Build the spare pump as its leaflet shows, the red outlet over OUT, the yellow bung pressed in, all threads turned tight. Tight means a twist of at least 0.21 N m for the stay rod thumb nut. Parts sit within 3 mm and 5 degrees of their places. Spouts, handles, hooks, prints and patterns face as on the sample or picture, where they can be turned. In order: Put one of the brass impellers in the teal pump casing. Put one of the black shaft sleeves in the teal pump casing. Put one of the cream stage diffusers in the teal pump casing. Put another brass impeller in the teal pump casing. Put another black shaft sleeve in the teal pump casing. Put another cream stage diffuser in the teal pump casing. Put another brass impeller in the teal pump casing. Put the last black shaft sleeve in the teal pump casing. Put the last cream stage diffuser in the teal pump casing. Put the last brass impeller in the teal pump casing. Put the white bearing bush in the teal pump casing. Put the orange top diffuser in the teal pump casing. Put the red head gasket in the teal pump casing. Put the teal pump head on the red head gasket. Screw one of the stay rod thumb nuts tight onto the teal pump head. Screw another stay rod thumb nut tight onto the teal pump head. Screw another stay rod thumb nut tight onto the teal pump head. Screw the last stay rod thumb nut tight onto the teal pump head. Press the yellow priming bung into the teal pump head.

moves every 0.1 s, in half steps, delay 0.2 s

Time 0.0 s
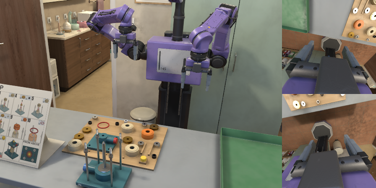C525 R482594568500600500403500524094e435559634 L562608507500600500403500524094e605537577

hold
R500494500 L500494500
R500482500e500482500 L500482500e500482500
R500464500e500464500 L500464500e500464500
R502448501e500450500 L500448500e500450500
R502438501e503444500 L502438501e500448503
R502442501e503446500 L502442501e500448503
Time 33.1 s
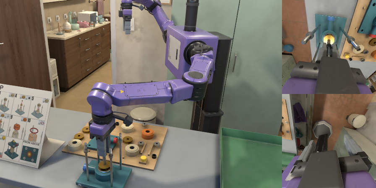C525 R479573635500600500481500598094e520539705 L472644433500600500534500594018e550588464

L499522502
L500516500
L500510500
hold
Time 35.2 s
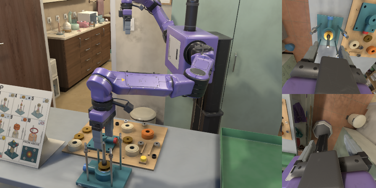C525 R479573635500600500481500598094e520539705 L473624435500600500534500594067e551583463

L567490602
L571510607
L567536602501500498500
L558562594
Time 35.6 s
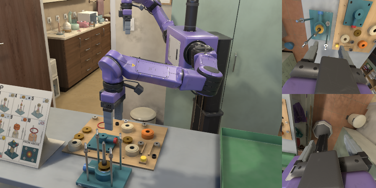C525 R479573635500600500481500598094e520539705 L483619451499600499534501594067e565580460

L547590575
L537610558
L529618545
L523616536
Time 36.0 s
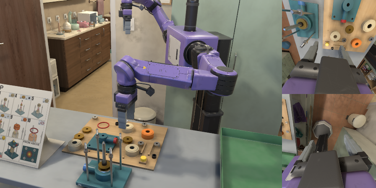C525 R479573635500600500481500598094e520539705 L492633465500600499534501594067e575581460

L517602524
L509584514
L505552506
hold
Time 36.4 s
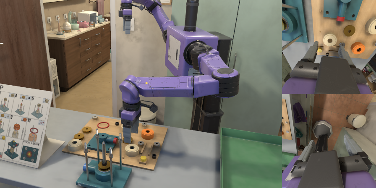C525 R479573635500600500481500598094e520539705 L495652470500600500534500594067e577582460

L500506500
hold
L500500500
L500502500
L502512501
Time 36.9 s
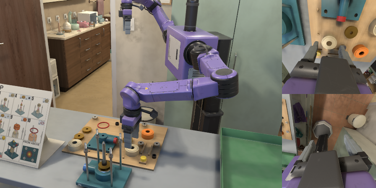C525 R479573635500600500481500598094e520539705 L495655470500600500534500594067e577582460

L502524501
L502532501
L502534501
L502532501
